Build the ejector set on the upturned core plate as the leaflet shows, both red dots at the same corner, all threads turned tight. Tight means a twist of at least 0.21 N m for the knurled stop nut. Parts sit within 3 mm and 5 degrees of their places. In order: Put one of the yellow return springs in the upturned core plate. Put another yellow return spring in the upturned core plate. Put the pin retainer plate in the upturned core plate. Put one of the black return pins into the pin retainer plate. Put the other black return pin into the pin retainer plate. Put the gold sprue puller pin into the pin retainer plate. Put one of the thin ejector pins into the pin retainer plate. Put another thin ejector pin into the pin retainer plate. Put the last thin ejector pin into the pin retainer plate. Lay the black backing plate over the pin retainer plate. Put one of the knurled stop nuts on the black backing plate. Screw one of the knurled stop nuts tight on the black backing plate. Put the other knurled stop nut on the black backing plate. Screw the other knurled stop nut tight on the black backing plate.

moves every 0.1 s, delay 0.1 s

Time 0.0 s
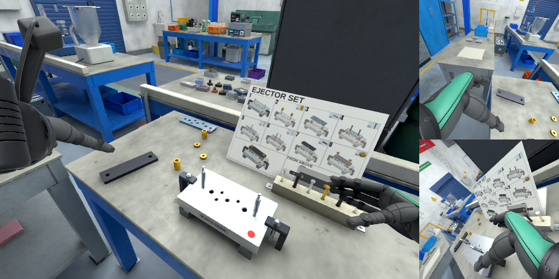C534 R567574313406519528531513594096t515488623i521606624m504606625r487607622l472604602e584593199 L440550322517573567597500475096t515512623i521394624m504394625r487393622l472396602e380526251 E490526

hold
E496509
E489529
E481548
E479553
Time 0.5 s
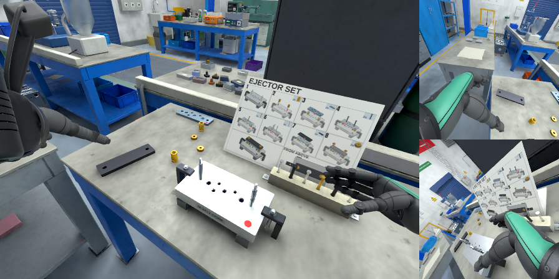C539 R564572316405519524527513595096t515488623i521606624m504606625r487607622l472604602e585591203 L437548321515573567598500479096t515512623i521394624m504394625r487393622l472396602e379524248 E488531

E485538
hold
hold
hold
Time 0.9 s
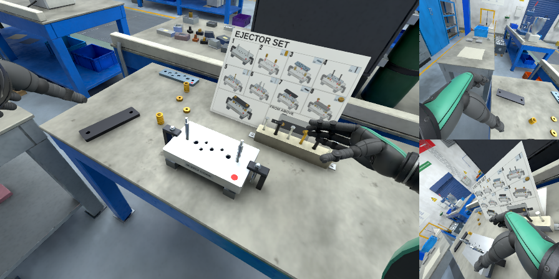C546 R560570321404519519522513597096t515488623i521606624m504606625r487607622l472604602e586589209 L432545320512573568599500484096t515512623i521394624m504394625r487393622l472396602e378521244 E485539

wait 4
Li499500500m500508500r500502501
Li497500500m500530494r500525500l501510505
Li495500500m501552474r501555484l504540505
Li495500500m502550454r502558458l507562483
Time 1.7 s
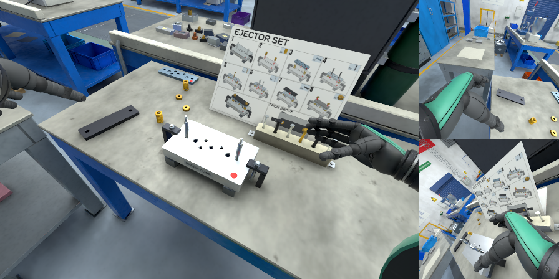C547 R559570321404519519522513597096t515488623i521606624m504606625r487607622l472604602e586589209 L432545319511573568599500484091t515512623i519394624m504417622r487411623l473403606e378521244 E485539

Lm502528458r502536448l506550456
Lr501511464l503522457
Lr501501485l500501475
Lr501500495l500499494
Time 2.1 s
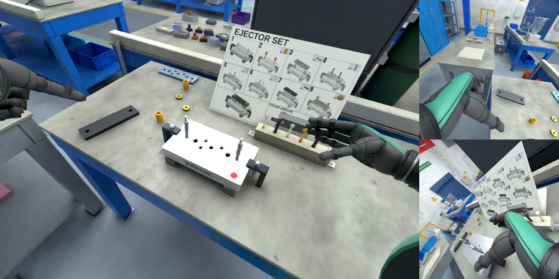C547 R559570321404519519522513597096t515488623i521606624m504606625r487607622l472604602e586589209 L432545319511573568599500484072t515512623i515395624m506456575r490460569l479462565e378521244 E485539

Lr500500498l501500498
L503510509501502500500t500495502i500511502l500500498
L509527526503505499500t500489502i500517502
L514540539504507498500t500489501i500515501
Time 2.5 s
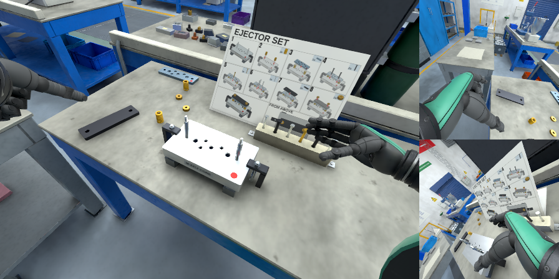C547 R559570322404519519522513597096t515488623i521606624m504606625r487607622l472604602e586589210 L433548323513572568598500482065t515509624i515402625m506456575r490460566l479461560e379524246 E485539

L515544543504507498500t500488500i500511500e510518521
L514544542504507499500t500491500i500511500e510517520
L514544541505508499500t500489500i500510500e512518519
L515544542505508498500t500489500i500504500e514520520
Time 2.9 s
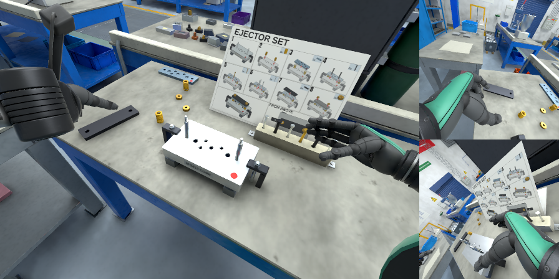C547 R559570321404519519522513597096t515488623i521606624m504606625r487607622l472604602e586588209 L440567341522568570596499471042t515495625i515419626m506456575r490460566l478461560e384532255 E485539

L515543542505508498500t500491500i500502500
R500500500 L515545542505508498500i501510499m500500499r500500499l501500499e517533517
L515543543505508498500t500501500i500501500r500500501l501500500e519541514
L514543542505508498500t500499500i500501500r500500501e523545511
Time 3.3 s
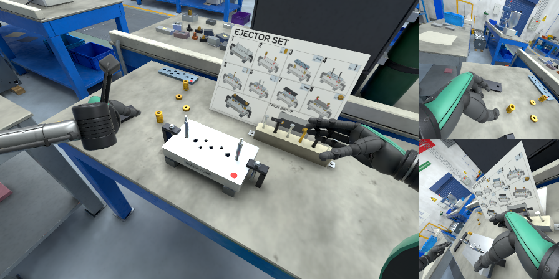C547 R559570321404519519522513597096t515488623i521606624m504606625r487607622l472604602e586589209 L447586359532563571592499460028t515485625i515427625m506456574r490460565l479461559e392545263 E485539

L514542541505507499500i500496500e526544509
L510533531504505499500i500498500m500500501e523535506
L505518515502503499500e512519502
hold
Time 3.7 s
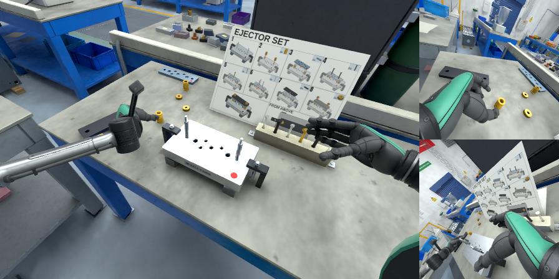C547 R559570321404519519522513597096t515488623i521606624m504606625r487607622l472604602e586589209 L452602374539559571588500452029t515484625i515423625m506456574r490460566l479461560e400559265 E485539

hold
L500500500
hold
hold
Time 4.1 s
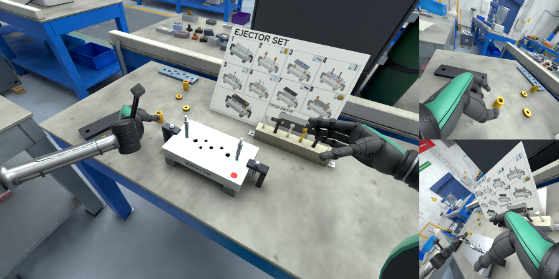C547 R559570321404519519522513597096t515488623i521606624m504606625r487607622l472604602e586589209 L452602374540558571587500451029t515484625i515423625m506456575r490460566l479461560e401559266 E485539

L500499500
hold
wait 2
L502507506
L504513512
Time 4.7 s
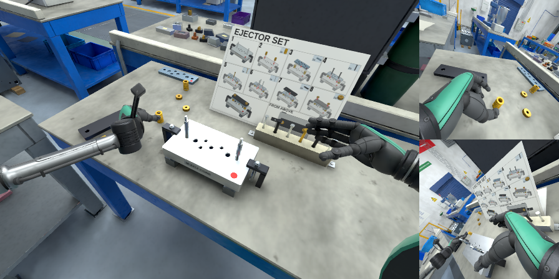C547 R559570321404519519522513597096t515488623i521606624m504606625r487607622l472604602e586589209 L452602375540558571587500451029t515484625i515423625m506456575r490460566l479461560e402560266 E485539

L508516516501500500500
L509514518
L508511514e519510507
L505506508e513510502
